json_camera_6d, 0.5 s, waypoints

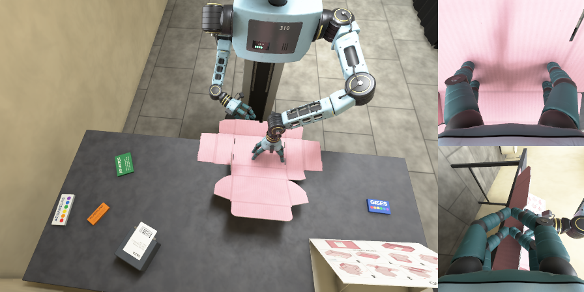R 156 -132 1224, 79 61 -8, 17 -33 -93, 0, tips 19 -6 131, 19 6 131, -19 2 130, -19 -10 131. L 226 45 1150, 1 59 81, 99 8 -8, 112, tips 19 65 131, 19 -66 131, -19 -66 131, -19 66 131. Base. Camera 1807, -3 -47 -88
{"right": {"position": [0.156, -0.132, 1.224], "rotation": [0.594, -0.716, 0.366, 0.168, -0.334, -0.928], "gripper": 0.000, "thumb": [0.019, -0.006, 0.131], "index": [0.019, 0.006, 0.131], "middle": [-0.019, 0.002, 0.130], "ring": [-0.019, -0.010, 0.131]}, "left": {"position": [0.226, 0.045, 1.150], "rotation": [0.113, -0.806, 0.581, 0.994, 0.084, -0.076], "gripper": 0.112, "thumb": [0.019, 0.065, 0.131], "index": [0.019, -0.066, 0.131], "middle": [-0.019, -0.066, 0.131], "ring": [-0.019, 0.066, 0.131]}, "base": [0.000, 0.000, 0.000]}

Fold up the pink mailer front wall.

{"right": {"position": [0.150, -0.096, 1.173], "rotation": [0.593, -0.718, 0.364, 0.242, -0.273, -0.931], "gripper": 0.000, "thumb": [0.019, -0.003, 0.129], "index": [0.019, 0.001, 0.129], "middle": [-0.019, 0.000, 0.129], "ring": [-0.019, -0.004, 0.129]}, "left": {"position": [0.227, 0.047, 1.158], "rotation": [0.119, -0.804, 0.582, 0.992, 0.080, -0.093], "gripper": 0.101, "thumb": [0.019, 0.060, 0.133], "index": [0.019, -0.053, 0.136], "middle": [-0.019, -0.066, 0.131], "ring": [-0.019, 0.066, 0.131]}, "base": [0.000, 0.000, 0.000]}
